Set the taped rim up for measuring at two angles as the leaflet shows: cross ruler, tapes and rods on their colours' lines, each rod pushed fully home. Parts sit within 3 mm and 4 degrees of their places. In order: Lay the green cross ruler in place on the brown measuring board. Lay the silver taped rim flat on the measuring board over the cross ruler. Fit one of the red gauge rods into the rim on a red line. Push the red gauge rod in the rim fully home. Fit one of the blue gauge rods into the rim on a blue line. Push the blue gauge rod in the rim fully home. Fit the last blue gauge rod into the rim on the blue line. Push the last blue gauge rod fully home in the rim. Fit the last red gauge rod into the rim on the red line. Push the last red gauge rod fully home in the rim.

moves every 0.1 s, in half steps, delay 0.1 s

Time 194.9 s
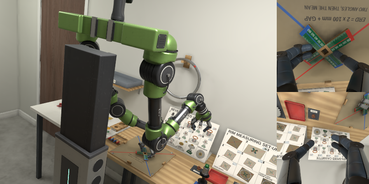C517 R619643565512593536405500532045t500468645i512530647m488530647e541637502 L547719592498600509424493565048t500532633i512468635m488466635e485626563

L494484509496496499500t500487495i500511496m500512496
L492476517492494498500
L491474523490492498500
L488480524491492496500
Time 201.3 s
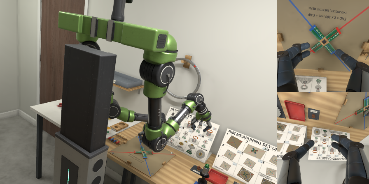C517 R619642565512593536405500531045t500468645i512530647m488530647e541637502 L544703598499600500418499558075t500547643i512455644m488454644e477630565

Lt500524501i500476501m500480502
Lm500487499
Lt500507499i500493499m500494499
hold
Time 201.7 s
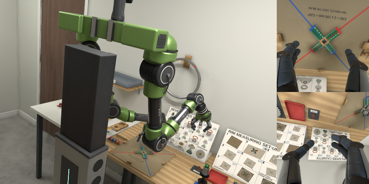C517 R619643565512593536405500531045t500468645i512530647m488530647e541637502 L544703598499600500418499558126t500573646i512428647m488429647e477630565

Lt500501500
R497492505502500498500 L495490503501500494500t500491500i500510500m500510500
R494482519508500493500 L492476510505500487500t500488500i500513500m500513500
R491466539513500487500 L483452523511500478500t500489500i500512500m500512500
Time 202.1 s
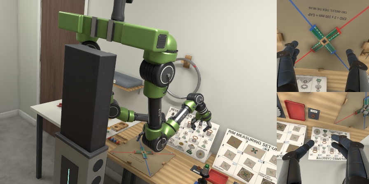C517 R619642566513592537405500532045t500468645i512530647m488530647e541637502 L544701598502600501418501558116t500567646i512434647m488435647e475631565

R489448559521502480500 L476430536517502471500t500490500i500511500m500511500
R485434575526502475500 L470410544527502469500t500489500i500512500m500512500
R485424587531502470500 L470396551541502474500t500490500i500512500m500512500
R485420595534502469500 L469388555549500480500t500490500i500511500m500512500
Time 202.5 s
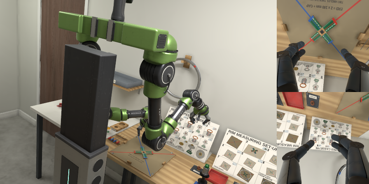C517 R618630580527582551406510534045t500468645i512530647m488530647e540637505 L540685607520596518420506560087t500554646i512450647m488450647e461636562

R486418597536502467500 L469384555553498483500t500490499i500512500m500512500
R488418598538502467500 L469384557551498481500t500490499i500512500m500512500
R486418597538502467500 L469384557550500478500t500489500i500512500m500512500
R486418599538502469500 L474386560548500478500t500488500i500511500m500511500
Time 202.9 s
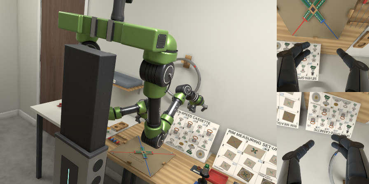C517 R617615598542562566410521538045t500468645i512530647m488530647e539636509 L536665618531584545420498560061t500542645i512463647m488464647e452638559

R484416599536502469500 L480388563546502477500t500488500i500505500m500505500
R486418599536502467500 L493394570542502477500t500495500i500505500m500504500
R488418598536502467500 L504398575538502478500i500501500m500501500
R488420598538502467500 L517402582534502477500t500495499i500506499m500506499
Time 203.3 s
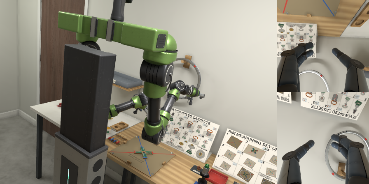C517 R615602613552541575415528544045t500468645i512530647m488530647e540634516 L535649629541568561420495560049t500534646i512468647m488468647e448639558

R488418598538502469500 L524404583531502478500t500498500i500502500m500501500
R489422596538500469500 L528406586531502480500t500493499i500506499m500505499
R488424590535500471500 L528406586531500480500t500500501i500499500m500499500
R489436575530500476500 L530406587531500480500t500501500
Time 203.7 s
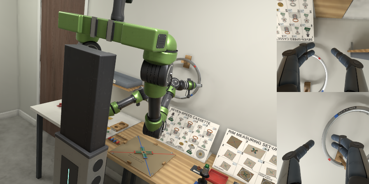C517 R614587632558512580421533552045t500468645i512530647m488530647e540631526 L541630646550548572420494559041t500530645i512472646m488471646e453638562

R491450559523500480500 L530406585531502478500
R493466539515500487500 L528408584531502480500
L528408584529502480500
L528406584529502480500
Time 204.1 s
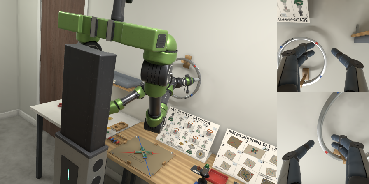C517 R613581639559501581424534555045t500468645i512530647m488530647e541628532 L546616660555531578420493559045t500532645i512470646m488470646e460636567

L530406587530502478500
L528410584529502480500
L525416579527502481500
L522428566524502485500
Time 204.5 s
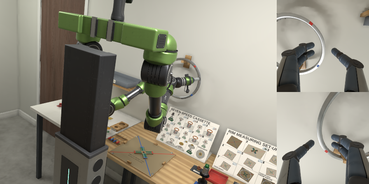C517 R613581639559500581424534555045t500468645i512530647m488530647e541628532 L551600675558511581420493559045t500532645i512470646m488470646e468632575

R498498498 L517442553519502488500
L511460533512500490500
hold
hold
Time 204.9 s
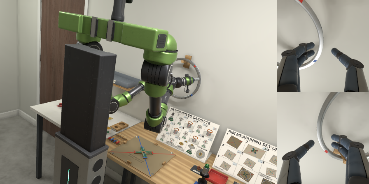C517 R613581639559500581424534555045t500468645i512530647m488530647e541628532 L554592682559500581419493559045t500532645i512470646m488470646e472629580

hold
hold
hold
hold
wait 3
